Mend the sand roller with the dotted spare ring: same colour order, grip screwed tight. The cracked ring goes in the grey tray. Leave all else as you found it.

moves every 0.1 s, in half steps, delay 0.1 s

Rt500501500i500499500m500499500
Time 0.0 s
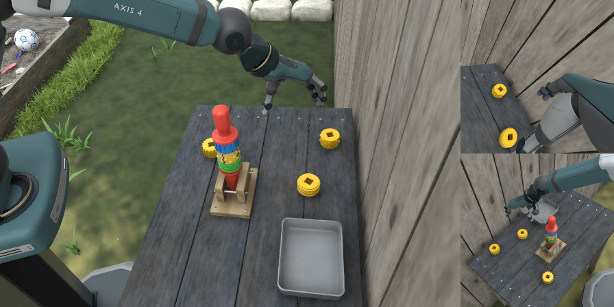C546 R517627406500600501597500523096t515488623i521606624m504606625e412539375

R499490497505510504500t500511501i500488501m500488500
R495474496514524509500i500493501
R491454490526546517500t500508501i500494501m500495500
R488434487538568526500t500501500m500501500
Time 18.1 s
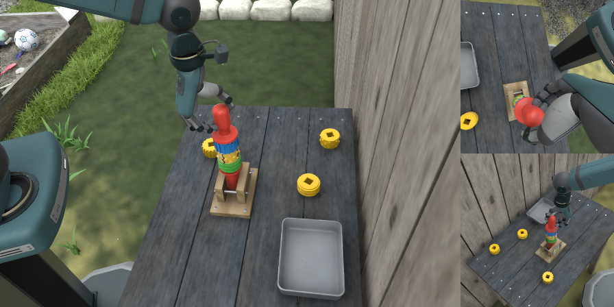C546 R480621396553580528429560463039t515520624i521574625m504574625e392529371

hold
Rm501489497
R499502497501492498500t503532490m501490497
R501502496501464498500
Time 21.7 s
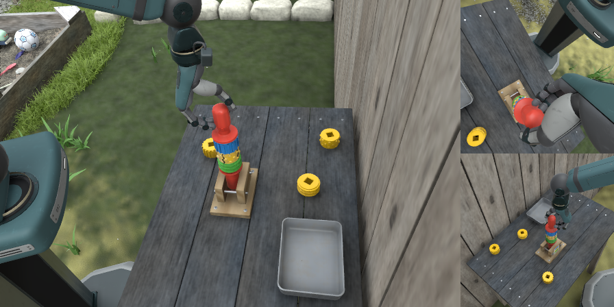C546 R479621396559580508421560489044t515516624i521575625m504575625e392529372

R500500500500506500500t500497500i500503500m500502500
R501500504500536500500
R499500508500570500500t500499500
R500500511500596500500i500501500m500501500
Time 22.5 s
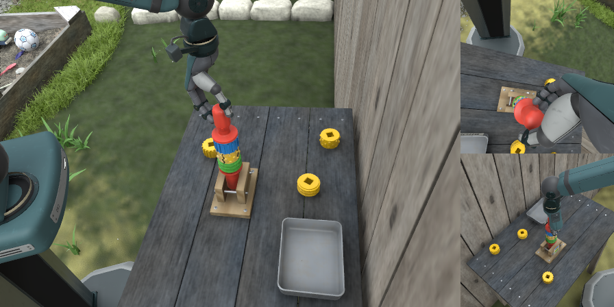C546 R479621397534580450455560566050t515514624i521579625m504579625e400532376

R511500504500620500500
R514500503500620500500
R513500500501620498500
R512500496501620498500
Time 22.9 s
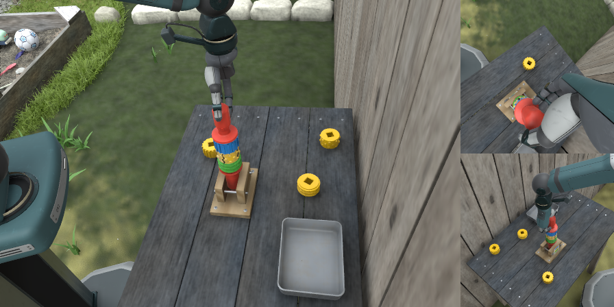C546 R480621397489580441514560578050t515514624i521579625m504579625e405535377

R511500493500618500500
R512500491500618500500
R510500491501618498500
R506500489501620498500
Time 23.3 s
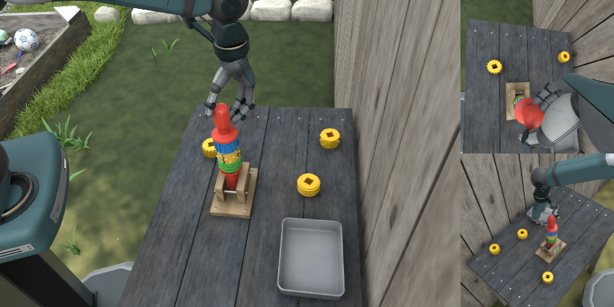C546 R481621397444580477573560531050t515514624i521579625m504579625e408536375

R502500488500620500500
R498500487500620500500
R496500486500618500500
R494498487501618498500
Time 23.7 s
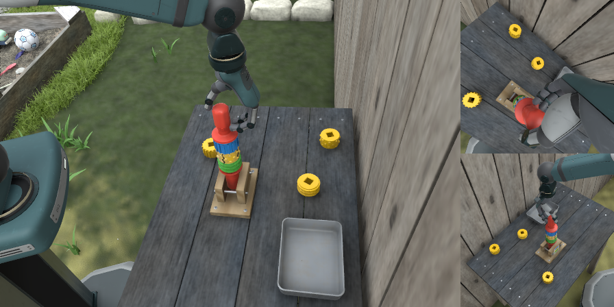C546 R481621396447580528570560463049t515514624i521579625m504579625e404534372

R493500489501618498500
R490500492500620500500
R489500494500620500500
R488500498500618500500
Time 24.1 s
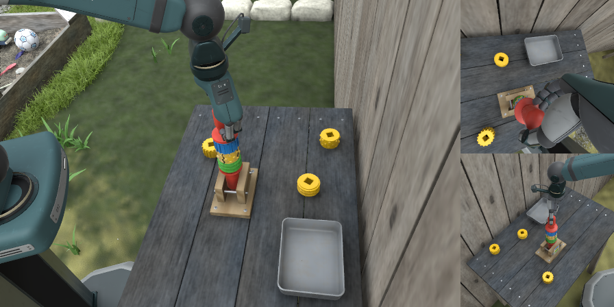C546 R480621395489580559516560422049t515514624i521579625m504579625e397531370

R487500500500618500500
R487500502500620500500
R488500504499618502500
R490500505499606502500
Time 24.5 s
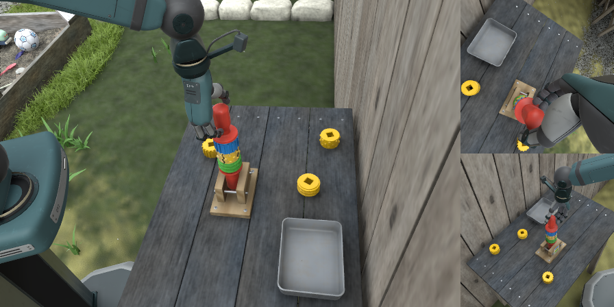C546 R479621395538580547451560438049t515514624i521579625m504579625e392529370

R494500506500588500500t500506500i500494500m500495500
R497500503500552500500t500503500i500498500m501500500
R499500502t501513498i500492499m501496499
Rt502524495i500487498m500494499
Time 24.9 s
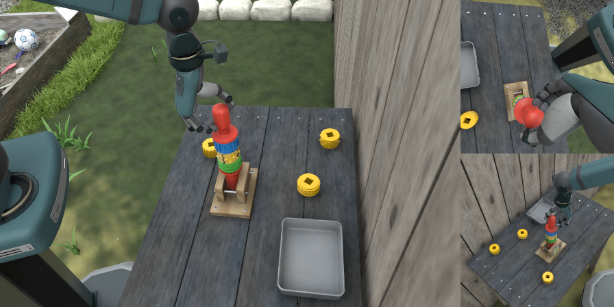C546 R479621396554580528429560463045t515516624i521576625m504577625e391529371

Rt503532491i499481496m500490498
hold
Rt503532491i499479495m500490498
hold
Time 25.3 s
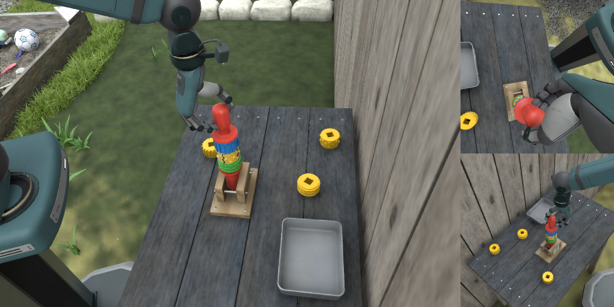C546 R480621396553580528429560463038t515520624i521573625m504574625e392529371

hold
R501500496501464498500m501490497
R505500493501428498500
R507502492501402498500
R511502493501388496500
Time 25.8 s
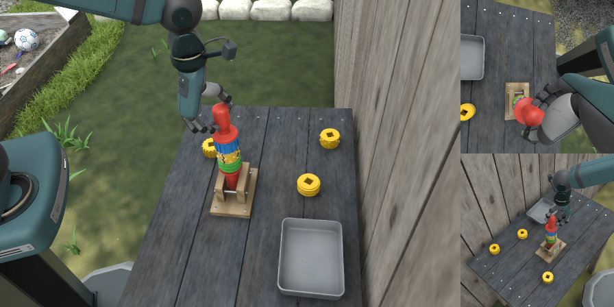C546 R480621396540580544445559441038t515520624i521573625m504574625e393529371

R513500494501380496500
R515500499501380498500
R515500501501380498500
R513502505501382496500
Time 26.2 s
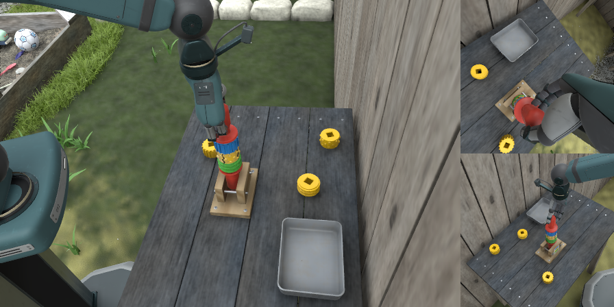C546 R480621395491580559510560421038t515520624i521573625m504574625e398531370

R512502508501382496500
R511500510501380498500
R508500513500380500500
R505502515500382500500
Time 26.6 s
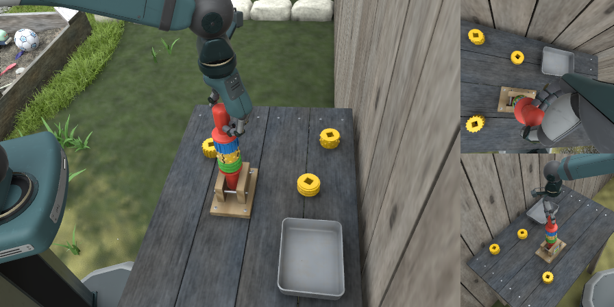C546 R481621396453580537563560450038t515520624i521573625m504574625e403533371

R503502516500380500500
R499502516499380502500
R497502516499380502500
R493502514499380502500
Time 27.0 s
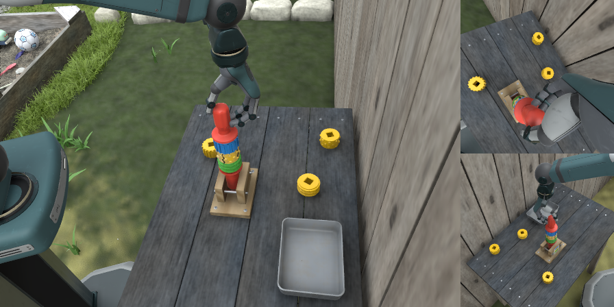C546 R481621396442580488579559517038t515520624i521573625m504574625e407536374

R489500513499380504500
R488500511499380504500
R487500508499380502500
R483500505499380502500
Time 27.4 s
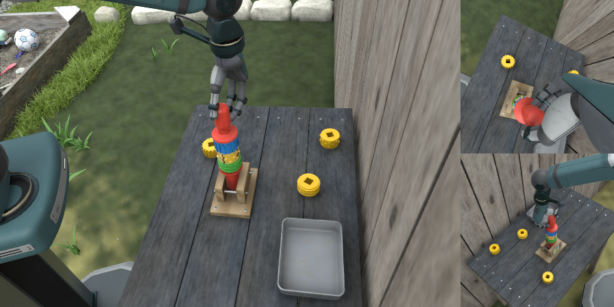C546 R480621397479580444529560575038t515520624i521573625m504574625e405535377

R485500501499382504500
R486500497499380504500
R485500495499380502500
R488500492499380502500
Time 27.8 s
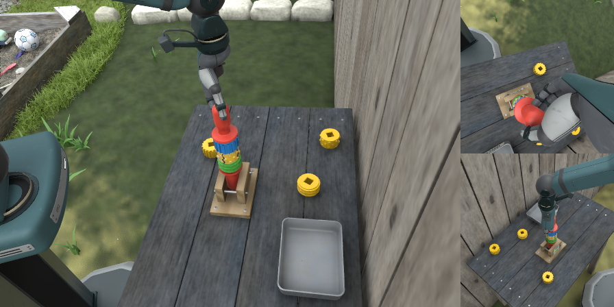C546 R480621397530580448461560569038t515520624i521573625m504574625e399532376

R491500490499380502500
R491500488500382500500
R496500488500396500500
R498500489500414500500t501524494i499485497m501492498
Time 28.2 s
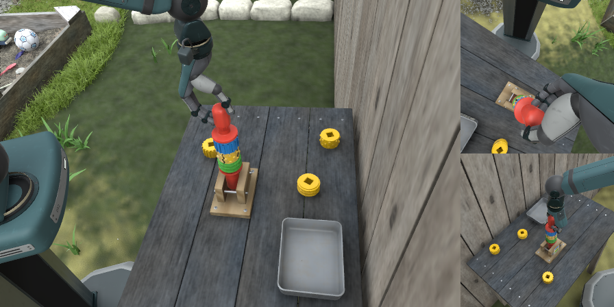C546 R479621396559580489421560515038t515520624i521573625m504574625e393530373

R498500493501448498500t500508499i500495499m500497499
Rt500499500i500501500m500501500
R498500499501498498500t500497500i500503500m500504500
Rt500497500i500504500m500505500
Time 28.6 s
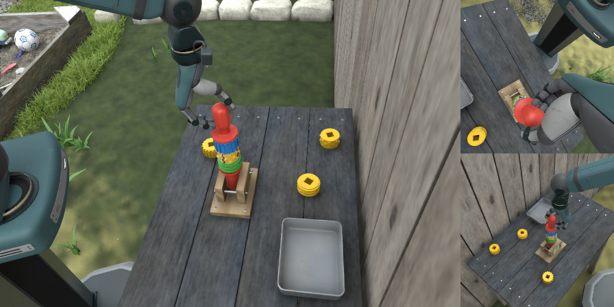C546 R479621396559580508421560490041t515517625i521574625m504574625e392529372

Rm500502500
R500500500500506500500t500497500i500503500m500502500
R499500504500534500500
R499500508500568500500t500499500
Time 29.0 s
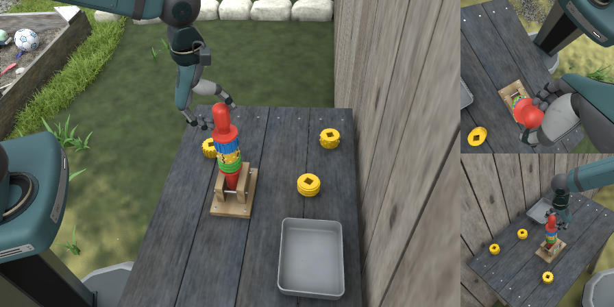C546 R479621396560580505420560493048t515514625i522578625m504578625e392529373

R502500511500596500500
R504500512500612500500t500501500
R507500511500618500500
R509500510500620500500
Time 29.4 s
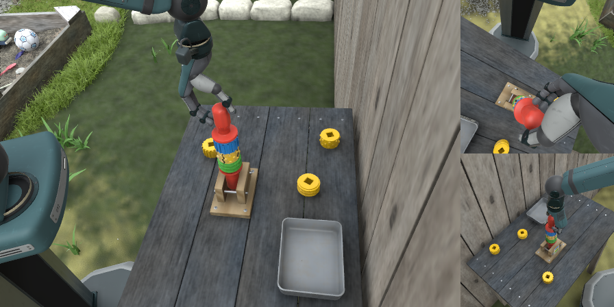C546 R479621396552580469431560541050t515514625i522579625m504578625e396531375

R510500508500620500500
R511500504500618500500
R512500502500620500500
R513500500500620500500
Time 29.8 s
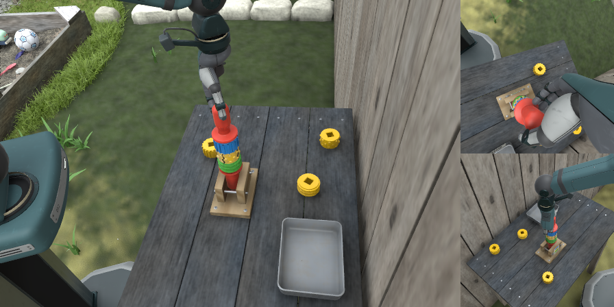C546 R480621397502580440496560580049t515514625i522579625m504578625e405535377

R514500496501620498500
R513500494501618498500
R510500491500618500500
R508500490500620500500
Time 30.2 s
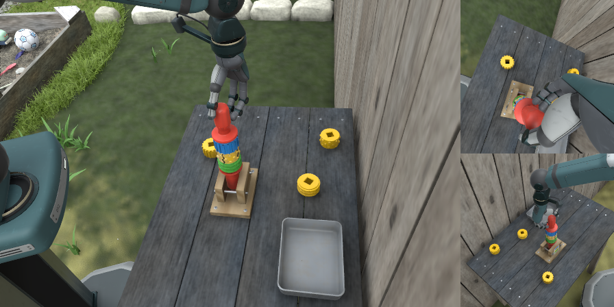C546 R480621397455580460559560553049t515514625i522579625m504578625e408536376

R506500489501620498500
R502500488501620498500
R498500487500618500500
R498500487500618500500
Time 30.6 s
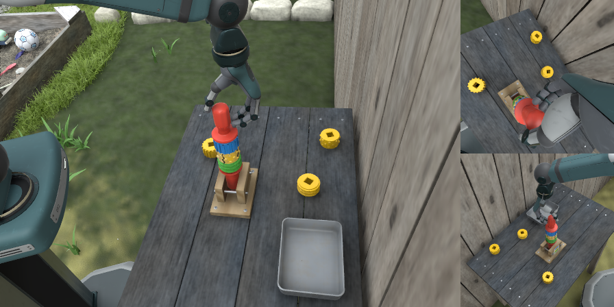C546 R481621396441580509579560487049t515514625i522579625m504578625e405535372

R496500488500618500500
R491500488500620500500
R488498492500620500500
R487498493500620500500
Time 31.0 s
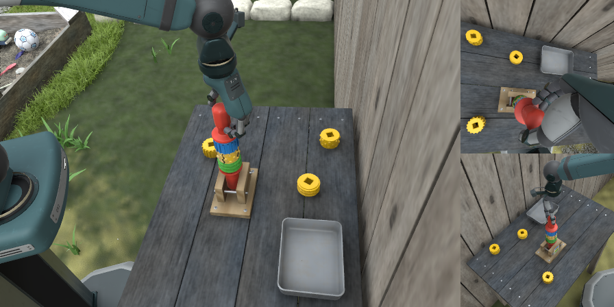C546 R481621396469580552540560431049t515514625i522579625m504578625e399531370

R488500498500618500500
R487502500500618500500
R489500502500618500500
R488500504500618500500
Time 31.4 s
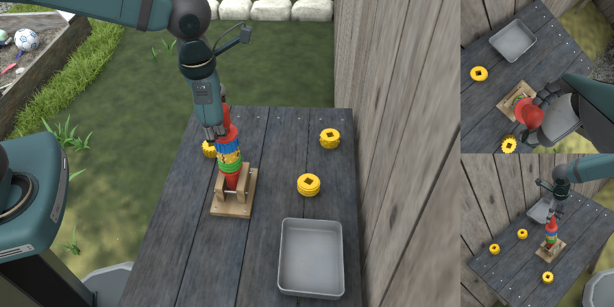C546 R480621395514580559481560422049t515514625i522579625m504578625e394529370

R489500507500606500500
R494500506499586502500t500506500i500494500m500495501
R497500503499552502500t500503500i500498500m500500501
Rt501513498i499492499m500496499
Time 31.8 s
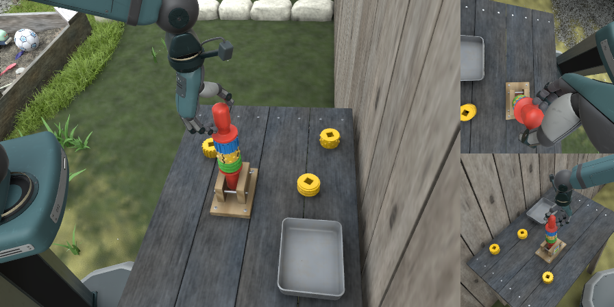C546 R479621396551580532433560457048t515515625i521578625m504578625e391529371

R500500500500502500500t502524495i499487498m500494498
Rt503533491i499481495m501490497
Rt503530491
Rt504532490i499479494m501490497
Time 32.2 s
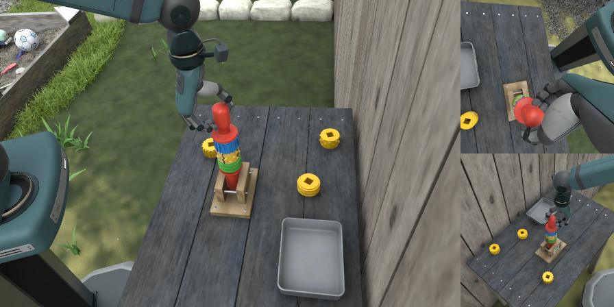C546 R479621396553580528429560463039t514520624i521574625m504574624e391529371

hold
hold
R499500496501470498500m500489497
R503500492501438498500
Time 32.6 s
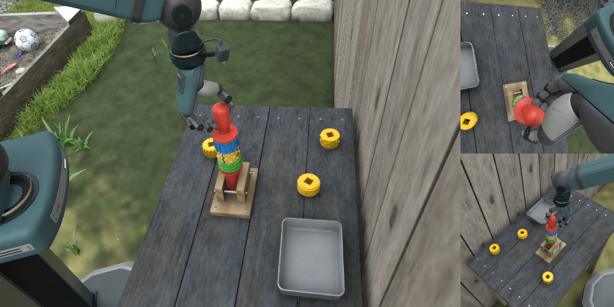C546 R479621396552580529429559461038t515520624i521573625m504574624e392529371

R507500492501414498500
R510500491501400496500
R511500493501392496500
R512500496502390494500
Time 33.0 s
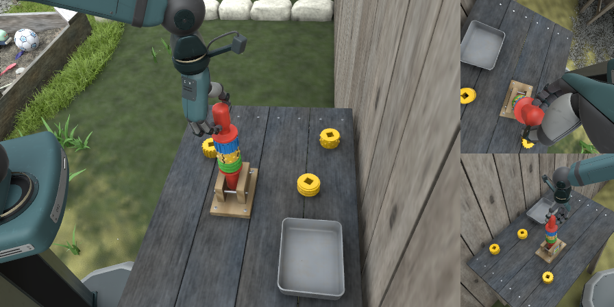C546 R480621396523580555468560427038t515520624i521574625m503574625e394530370

R513500498501392490500
R512500502500392483500t501531490
R509500503498392480500
R508498507495394479500
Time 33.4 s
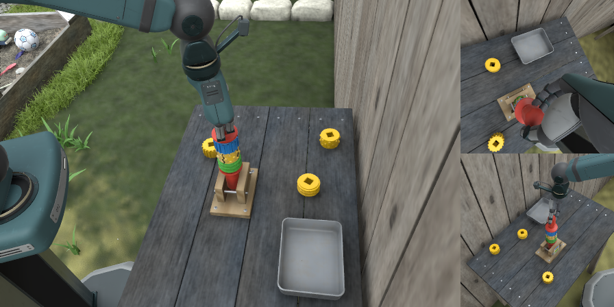C546 R480621395482581556535559427038t516520624i521573625m503573624e395530369

R507498511491394476500
R500498519488396475500t502523493i499479495m501489497
R498496518485396476500t503525492i499477493m501486496
R497496514481400474500
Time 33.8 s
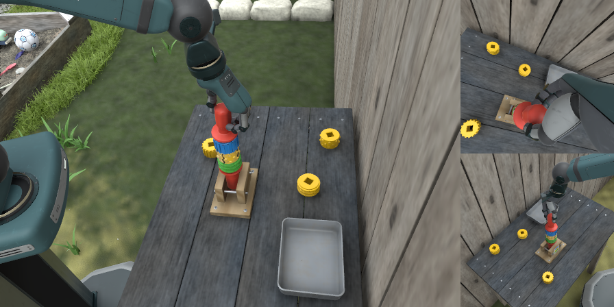C546 R481621396463587531581547465030t514527623i521572625m503573624e394530369

R496498511483412475500
R494496511484430480500i499480494m501489496
R497492508489460488500t503525493i499482495m501490497
R499490502t503523493i499483495m501491497
